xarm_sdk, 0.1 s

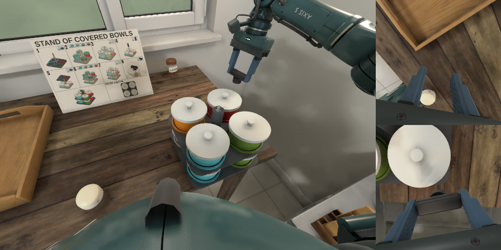R 565 -233 220, -10 18 -98, 86 51 1, 63. L 373 429 248, 0 0 -100, 87 -48 0, 36. Base. Camera 108 -9 487, 67 -7 -74, -11 -99 0
right.set_servo_cartesian([564.9, -232.9, 220.1, 179.6, -11.6, 120.6])
right.set_gripper_position(488)
left.set_servo_cartesian([373.2, 429.5, 247.6, 180.0, 0.0, 61.0])
left.set_gripper_position(281)
base.move(0.0, 0.0, 0.0)

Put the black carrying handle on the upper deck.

right.set_servo_cartesian([517.1, -198.9, 235.1, 180.0, -12.1, 125.8])
right.set_gripper_position(425)
left.set_servo_cartesian([373.1, 429.5, 247.3, 180.0, 0.0, 61.0])
